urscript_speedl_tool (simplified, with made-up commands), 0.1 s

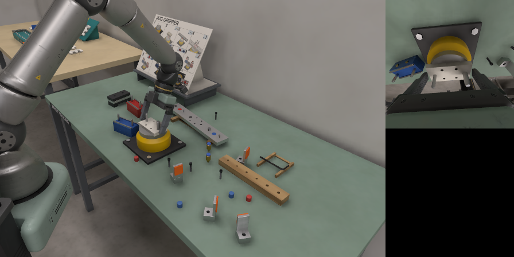R -141 540 892, -32 90 -28, 66 0 -75, 109. Base. Camera 1433, 0 53 85, 100 0 0

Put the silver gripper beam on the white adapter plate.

speedl(in_tool([-0.024, 0.000, -0.066, 0.01, 0.03, -0.06]), a=5)
rq_move(2)
set_base([0.000, 0.000, 0.00])
